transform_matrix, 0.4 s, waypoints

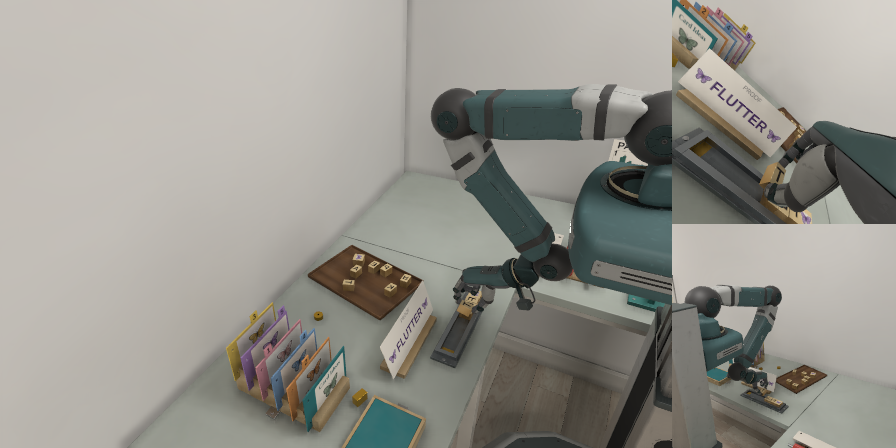R 331 -6 71, 23 -1 -97, 97 -8 23, 15, tips 15 26 124, 15 66 125, 6 45 63. Camera 146 840 847, 45 -71 -54, -86 -50 -6
matrix: 0.083 0.970 0.230 0.331 0.997 -0.082 -0.015 -0.006 0.004 0.230 -0.973 0.071; gripper: 0.015; thumb: 0.015 0.026 0.124; index: 0.015 0.066 0.125; middle: 0.006 0.045 0.063

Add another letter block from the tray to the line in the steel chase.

matrix: 0.081 0.970 0.230 0.331 0.997 -0.081 -0.013 -0.007 0.006 0.230 -0.973 0.050; gripper: 0.000; thumb: 0.016 0.035 0.122; index: 0.016 0.056 0.123; middle: 0.007 0.045 0.063
